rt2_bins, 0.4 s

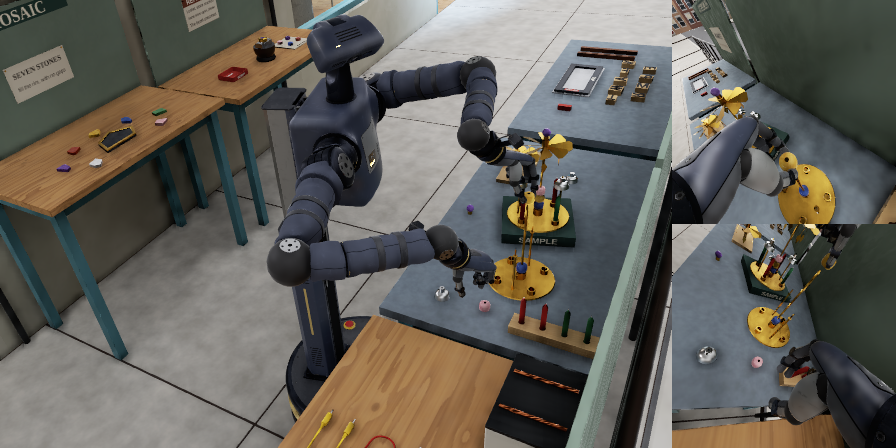R 420 -320 143, 1 0 -100, 64 77 0, 37, tips 15 21 124, 24 73 126, 7 73 125, -10 40 66, -22 39 60. L 533 -108 270, 30 -21 -93, -58 -81 0, 12, tips 16 -27 125, 16 -64 126, 7 -45 63, -10 -42 56, -22 -42 51. Base. Camera 503 -1385 1103, -28 76 -58, 96 27 -11

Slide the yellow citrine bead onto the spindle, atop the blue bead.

0 128 128 128 128 128 128 156 128 128 128 128 128 128 128 128 128 128 128 128 128 128 128 128 128 119 128 128 128 255 128 128 128 128 128 128 128 128 128 128 128 128 128 128 128 128 128 128
